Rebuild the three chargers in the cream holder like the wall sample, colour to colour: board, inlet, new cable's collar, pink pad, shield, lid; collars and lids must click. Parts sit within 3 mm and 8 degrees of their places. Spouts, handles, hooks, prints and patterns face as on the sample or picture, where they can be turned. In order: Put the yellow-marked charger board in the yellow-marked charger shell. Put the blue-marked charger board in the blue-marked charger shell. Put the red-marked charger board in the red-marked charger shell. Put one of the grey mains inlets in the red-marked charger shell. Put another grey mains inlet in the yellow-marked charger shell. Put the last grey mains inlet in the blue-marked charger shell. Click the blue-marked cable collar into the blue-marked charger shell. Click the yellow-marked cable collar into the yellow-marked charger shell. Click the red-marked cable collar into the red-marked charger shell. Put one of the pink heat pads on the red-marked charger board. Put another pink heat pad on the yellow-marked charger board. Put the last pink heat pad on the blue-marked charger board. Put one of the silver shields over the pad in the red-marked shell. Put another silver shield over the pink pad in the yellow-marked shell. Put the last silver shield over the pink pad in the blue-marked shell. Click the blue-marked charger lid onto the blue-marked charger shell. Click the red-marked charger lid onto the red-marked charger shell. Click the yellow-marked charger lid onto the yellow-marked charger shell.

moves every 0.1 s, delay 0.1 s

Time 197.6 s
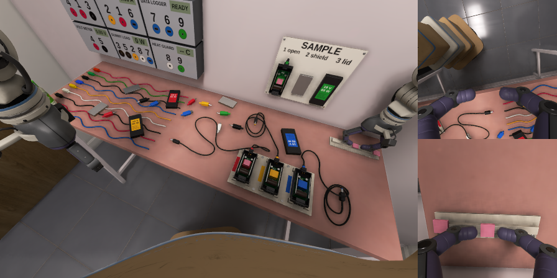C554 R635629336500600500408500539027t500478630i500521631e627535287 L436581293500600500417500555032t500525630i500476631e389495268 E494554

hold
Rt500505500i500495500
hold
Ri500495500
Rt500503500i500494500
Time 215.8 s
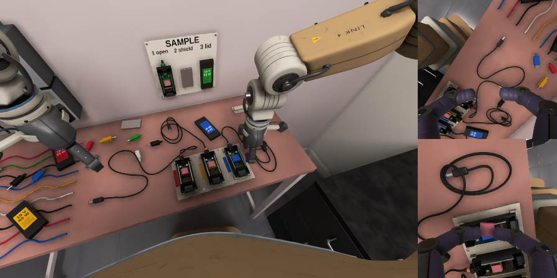C554 R529618321501600500509500400015t500484630i500515630e575518311 L436581293500600500417500555032t500525630i500476631e390496268 E494554

R486514498501483501500
R495510498500493500500
R500505499500498500500
hold
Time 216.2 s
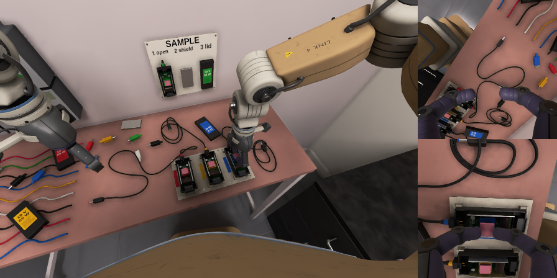C554 R523624320501600500530499405015t500484630i500515630e567521312 L436581293500600500417500555032t500525630i500476631e390496268 E494554

hold
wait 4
R502499499
hold
hold
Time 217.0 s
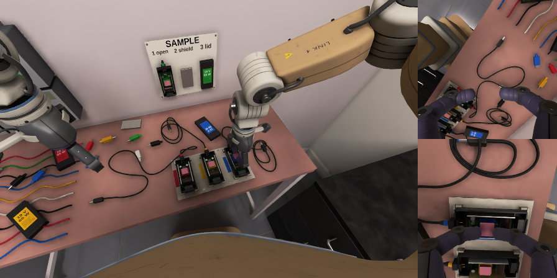C554 R524624320500600500530500405015t500484630i500515630e567522312 L436581293500600500416500555032t500525630i500476631e390496268 E494554

hold
R500500498
R499501497
R499501498
R500501499
